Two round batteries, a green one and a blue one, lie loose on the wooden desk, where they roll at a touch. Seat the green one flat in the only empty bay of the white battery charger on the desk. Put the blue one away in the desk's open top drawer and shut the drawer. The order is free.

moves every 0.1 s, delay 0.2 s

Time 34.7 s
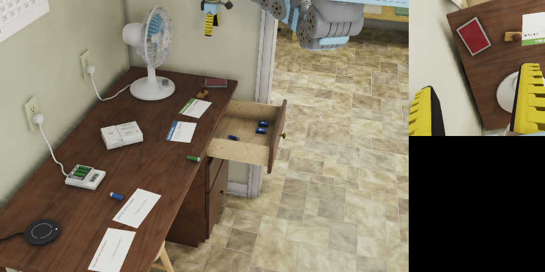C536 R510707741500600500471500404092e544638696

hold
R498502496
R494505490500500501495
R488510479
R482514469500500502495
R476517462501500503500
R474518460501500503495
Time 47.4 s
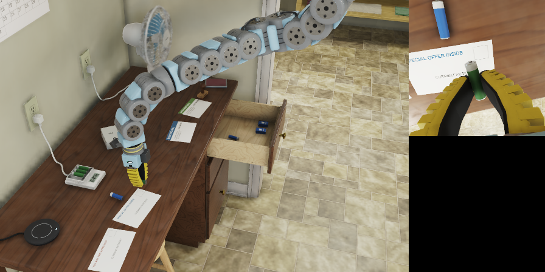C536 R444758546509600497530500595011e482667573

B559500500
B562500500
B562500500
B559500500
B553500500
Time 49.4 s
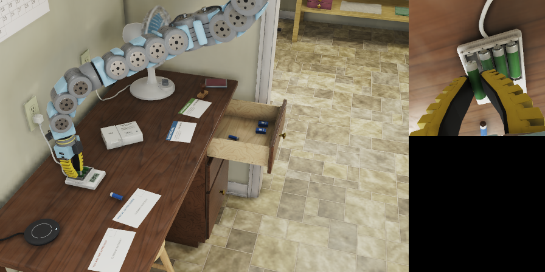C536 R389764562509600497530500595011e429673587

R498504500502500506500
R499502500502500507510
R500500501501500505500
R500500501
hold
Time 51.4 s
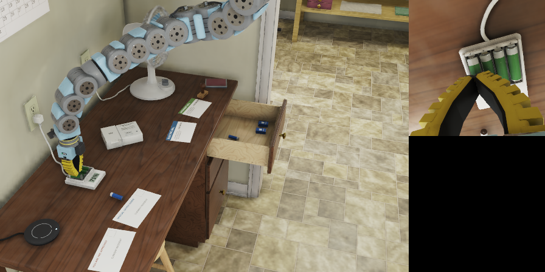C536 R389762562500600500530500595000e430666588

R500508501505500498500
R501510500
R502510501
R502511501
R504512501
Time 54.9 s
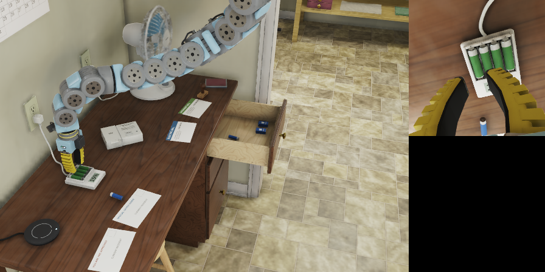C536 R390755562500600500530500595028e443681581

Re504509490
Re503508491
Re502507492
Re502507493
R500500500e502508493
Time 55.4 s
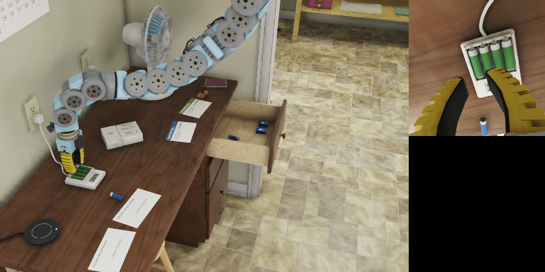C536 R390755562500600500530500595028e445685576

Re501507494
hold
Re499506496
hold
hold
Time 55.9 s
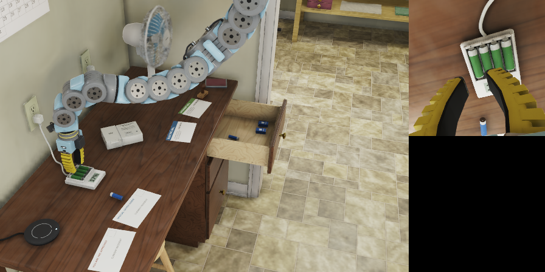C536 R390755562500600500530500595028e446689574

hold
hold
hold
Re499513498
hold
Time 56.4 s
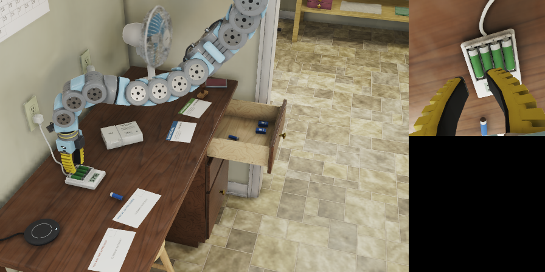C536 R390755562500600501530499595028e446689573

hold
Re499506502
hold
hold
Re499503503
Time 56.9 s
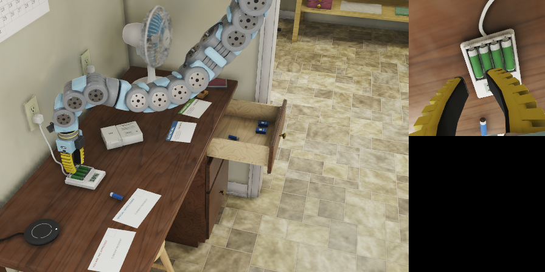C536 R390756562500600501530499595028e445694574

hold
hold
Re498503504
hold
hold
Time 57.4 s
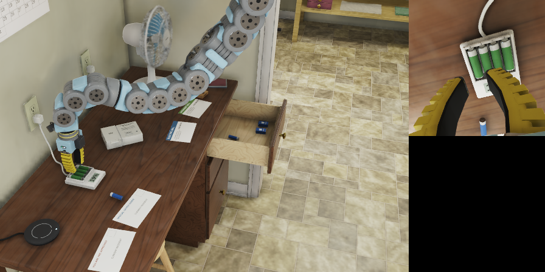C536 R390756562500600500530499595028e445695575

Re498501505
hold
hold
Re499499505
hold
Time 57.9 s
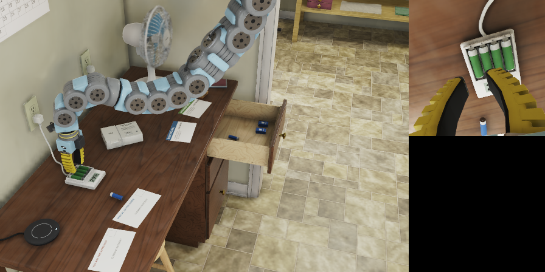C536 R390755562500600501530499595028e444696577

hold
Re499499504
hold
hold
Re499497504
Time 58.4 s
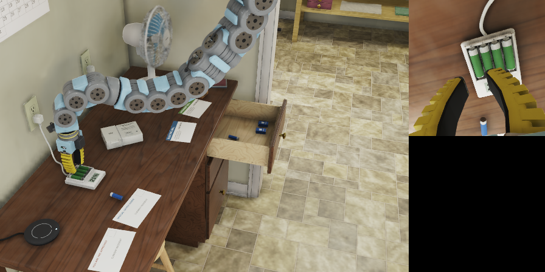C536 R390755562500600501530499595028e444695579

hold
hold
Re500496503
hold
hold
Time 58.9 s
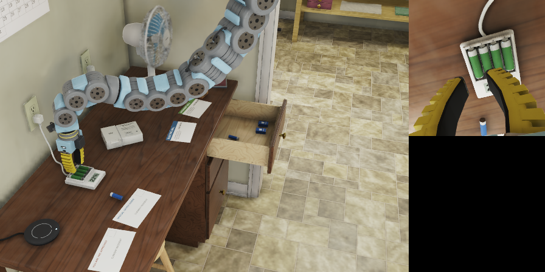C536 R390756562500600501530499595028e443694580

Re500495501
hold
R500500500
Re500493499
hold
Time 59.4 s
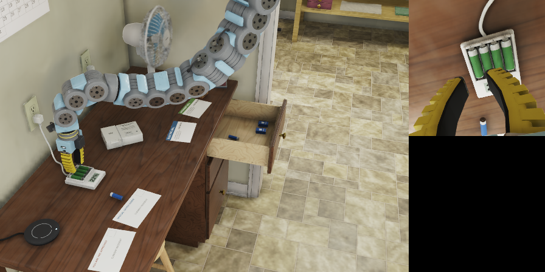C536 R390755562500600501530499595028e443692581

Re502491497
hold
Re501494496
hold
R506499495500501500504e506495497
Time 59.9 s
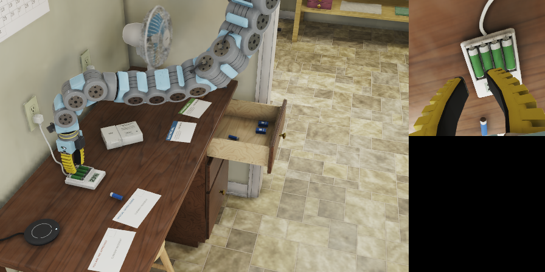C536 R390756563500600501531499595028e444688580

R517498491500503500500e514500505
R529499484499504500500e519507515
R538503482500505500500
R543507479500506500500
R545509478499506499500
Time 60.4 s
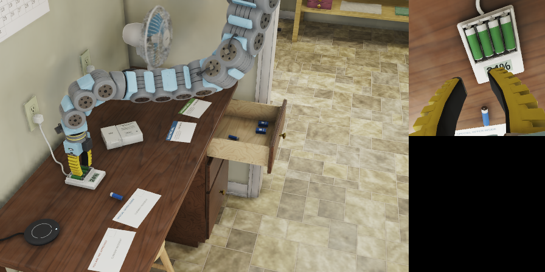C536 R401755556499600500536500593033e451690584

R543511480499506498500e517510507
R539511480499505499500e515506505
R532509483500504499500e512507501
R523506489500503499500e509507500
R512503493
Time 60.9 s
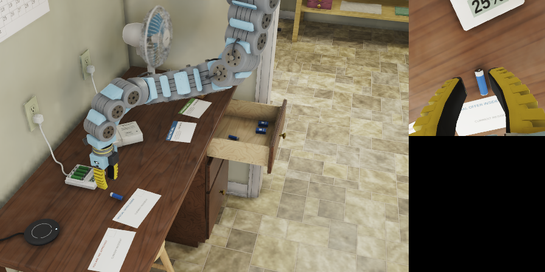C536 R423760545499600501545500589033e460696588

R505502498
hold
hold
R500505500
R500511500
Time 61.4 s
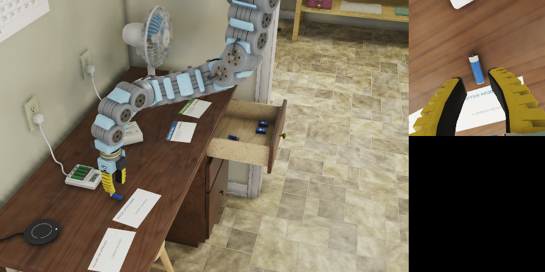C536 R426761543500600500546500589033e462697588

R500516500
R500517500
R501515500
R500513500
R499511500
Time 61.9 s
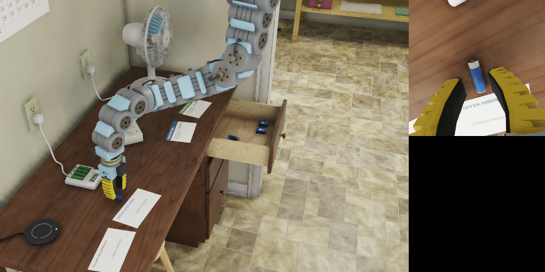C536 R426769543500600500546500589033e463701587

R500509500
R500505500
hold
hold
R500500501500501500475
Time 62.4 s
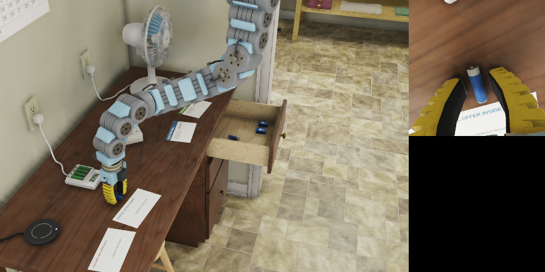C536 R426773543500600500546500589033e464703586

hold
R500500500500500500500
hold
hold
hold
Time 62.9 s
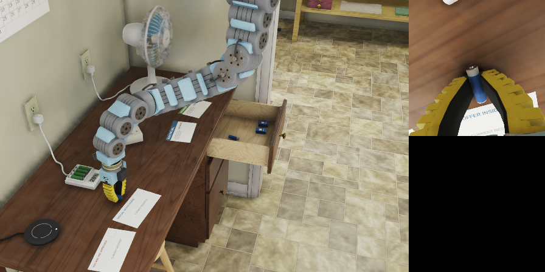C536 R426773543500600500547500589012e464703586

R500501500500500500497
hold
hold
hold
hold
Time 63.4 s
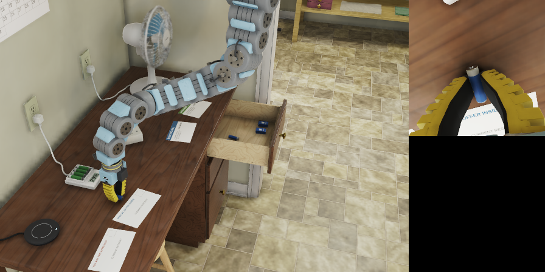C536 R426773543500600500547500589012e464703586

R500492500
R501482501
R501474508500502500500
R502472517500505499500e495483522
R503478533500509499500e498485535
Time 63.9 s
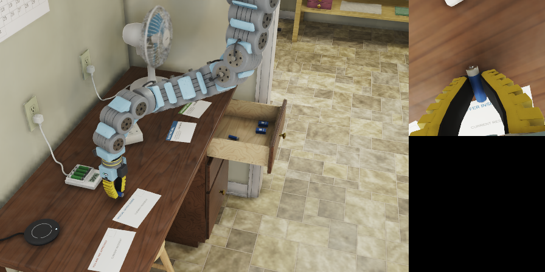C536 R427766545499600500548500588011e463700589

R505487545500512499500e504491545
R508496554500515499500e509495549
R508500554500516499500
R508501554500517499500
R508501553499518499500
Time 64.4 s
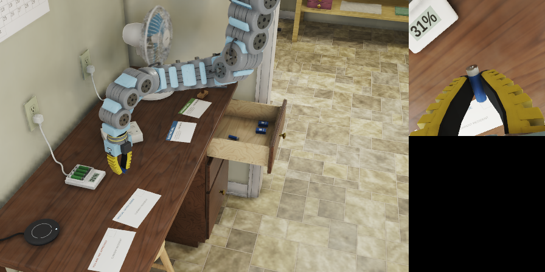C536 R430759569499600500567500575011e466695613

R509502554500519499500
R510502555500519499500e520492542
R510501554500519500500
R511500554500520500500
R511500550500520499500
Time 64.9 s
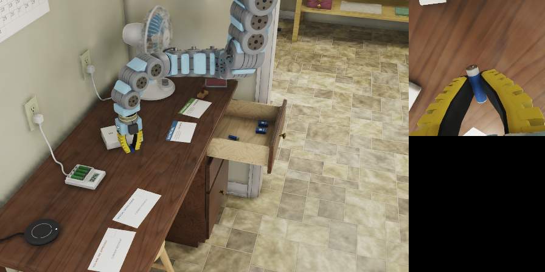C536 R435760599499600500589500546011e478692637

R511501548500519499500e526506527
R513501547500519500500e527516522
R514501547500520500500e528517519
R515501549501520500500
R517501550501521500500
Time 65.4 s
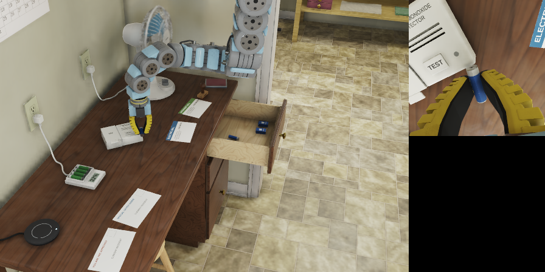C536 R442760626500600499600500510011e493696651

R521501549500521499500e530503519
R523501547500521499500e531507515
R526501545500521500500
R529501544501521500500
R533501543501522500500
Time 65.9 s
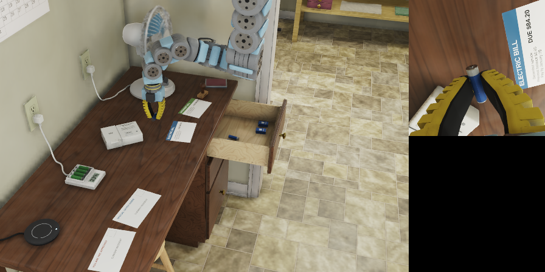C536 R454760652500600499595500469011e511697662

R535501541500522500500
R537501538500521499500e535505505
R538501534500521499500
R539501531500521500500
R542501531501521500500
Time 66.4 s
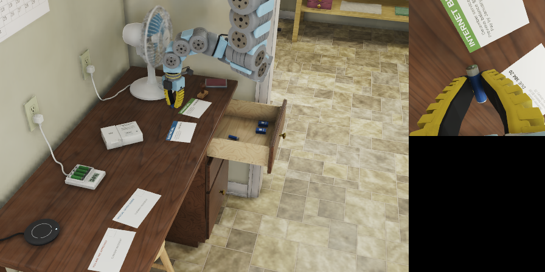C536 R474761674500600499575500433011e530698666

R545501528501522499500
R547501524500522499500
R547501520500521500500e535504492
R547501516500521500500e534507488
R547501514500521500500e533503488
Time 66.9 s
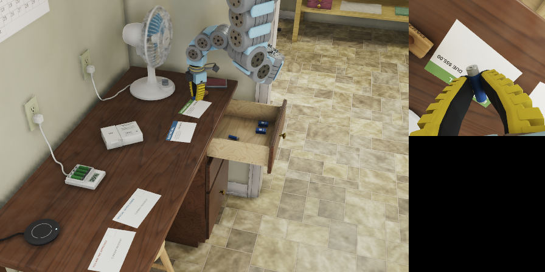C536 R499761689500600500541500409011e551697665

R550501514500521499500
R552501513500522499500e532500486
R553501511500523500500e530503484
R553502510500522500500e528504483
R549508509500520499500
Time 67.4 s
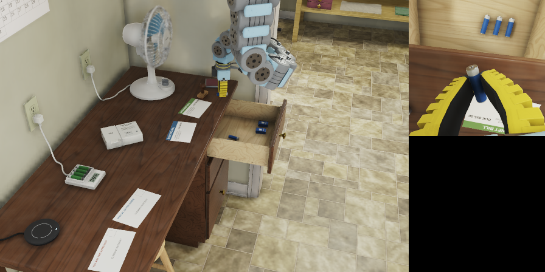C536 R527761696499600500500500400011e569698657

R542517507500518499500
R530529505501513499500e508515487
R517539503501507499500e497526488
R506544501
R500546501501500500500
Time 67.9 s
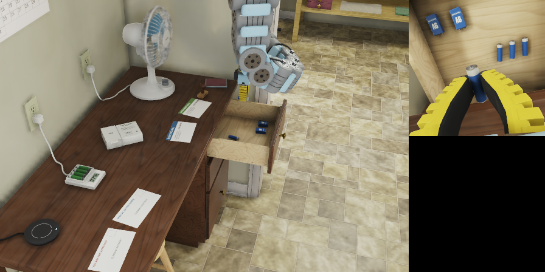C536 R547774699500600499472499404011e576705650

R500547499
R498544500
R497534501
R498523501
R498511500
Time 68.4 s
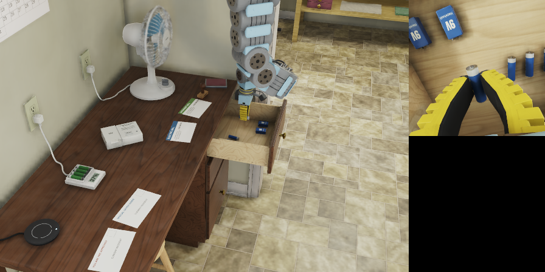C536 R548798699499600499471499404011e571717649

R499503500
hold
hold
R500507500
R500514500
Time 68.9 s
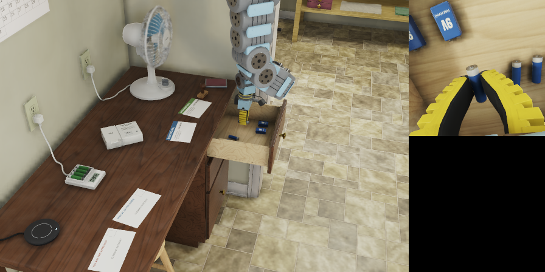C536 R547801699500600500471500404011e570719649

R499518500
R499519501
R500517500
R499513500
R500510500
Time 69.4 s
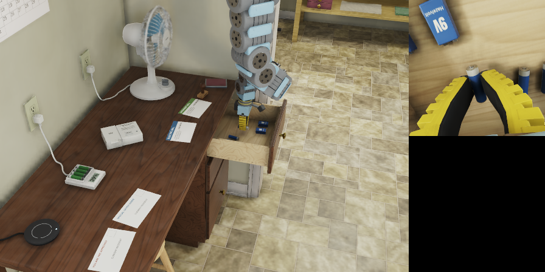C536 R547811699499600500471499404011e567724650

R501509500500500499512
R501506500
hold
hold
hold
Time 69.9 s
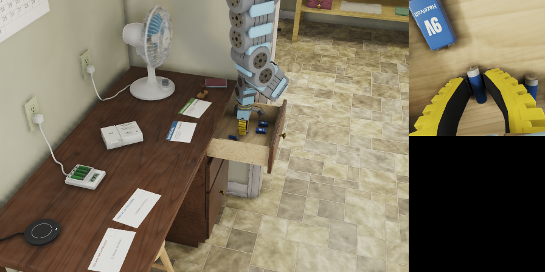C536 R548814699500600500471500404022e565725650

hold
R499490500
R500480500500500500503
R503471500
R504463500
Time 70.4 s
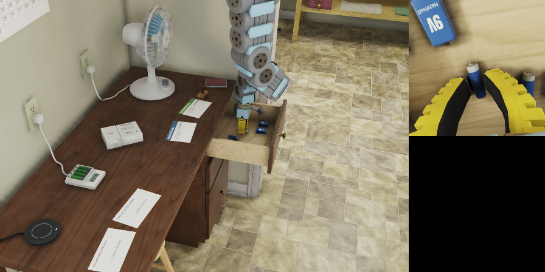C536 R547810699500600500472500404023e567723650

R505456499500500501500
R508450497500500501496
R514454494
R521462490499500503494
R531476484500500506500
